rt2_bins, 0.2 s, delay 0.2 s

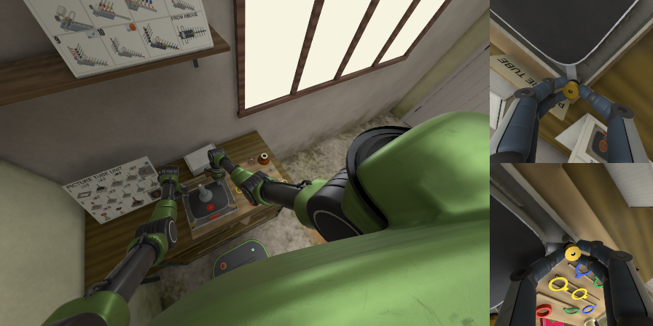R 578 -99 879, 18 -15 -97, 78 -58 23, 14, tips 0 -17 145, 12 16 146, -12 12 146. L 584 151 880, 11 -19 -97, -52 82 -22, 14, tips 0 18 144, 12 -13 146, -12 -12 146. Base. Camera 99 -30 1820, 47 -23 -85, -43 -90 0

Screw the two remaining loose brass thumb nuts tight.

0 128 128 128 128 128 128 254 128 128 128 128 128 128 128 128 128 128 128 128 128 128 128 254 128 128 128 128 128 128 128 128 128 128 128 128
